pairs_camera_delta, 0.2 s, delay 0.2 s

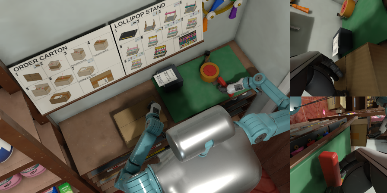R 452 -60 1780, -28 -21 94, -88 45 -16, 34, tips 15 23 124, 21 72 125, 4 72 125. L 20 83 1643, -38 15 91, -39 87 -30, 31, tips 13 -25 123, 20 -70 125, 4 -71 125. Base. Camera 1648, -5 -43 -90

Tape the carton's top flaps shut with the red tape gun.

R: position x=+0 y=+2 z=+6 rotation rx=+0.0 ry=+0.2 rz=+0.0 grip=-10 thumb thumb_x=+0 thumb_y=+5 thumb_z=+0 index index_x=+0 index_y=-5 index_z=+0 middle middle_x=+0 middle_y=-7 middle_z=+0 | L: position x=-1 y=+3 z=+6 rotation rx=-0.5 ry=+0.0 rz=-0.1 grip=+3 thumb thumb_x=+2 thumb_y=+2 thumb_z=+1 index index_x=+1 index_y=-1 index_z=+0 middle middle_x=+0 middle_y=+0 middle_z=-1
